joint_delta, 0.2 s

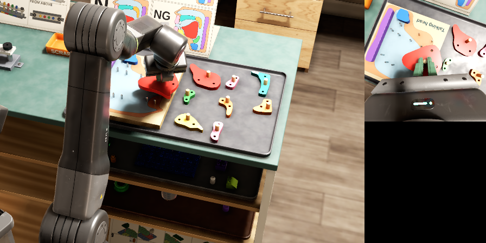R joints -21 34 82 22 39 -42, 615 203 92, 34 38 -86, 75 -66 0, 11. Torso joints 361. Base. Camera -416 -621 1168, 59 43 -69, 60 -80 2

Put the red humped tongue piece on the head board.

R496515467539551397490 B500500500
